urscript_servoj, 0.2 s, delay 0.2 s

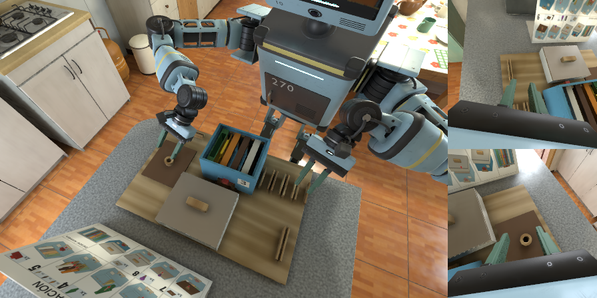R joints 122 46 -104 114 -124 78 71, 569 -241 116, 62 -17 -77, -3 -98 18, 55. L joints 110 53 -69 133 65 -91 -111, 473 193 212, 66 -9 -74, -13 -99 0, 26. Torso joints 464. Base. Camera 780 165 743, -43 -33 -84, -58 81 -2
servoj([2.1207, 0.8095, -1.8114, 1.9850, -2.1659, 1.3670, 1.2423]) # right
rq_move(127) # right
servoj([1.9115, 0.9198, -1.2129, 2.3201, 1.1282, -1.5896, -1.9425]) # left
rq_move(195) # left
set_torso([0.464])
set_base([0.000, 0.000, 0.0000])

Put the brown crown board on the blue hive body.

servoj([1.9995, 0.8137, -1.8407, 2.0078, -2.3916, 1.3865, 1.6863]) # right
rq_move(120) # right
servoj([1.9063, 0.9203, -1.2162, 2.3199, 1.1242, -1.5867, -1.9423]) # left
set_torso([0.465])
set_base([0.000, 0.000, -0.0001])
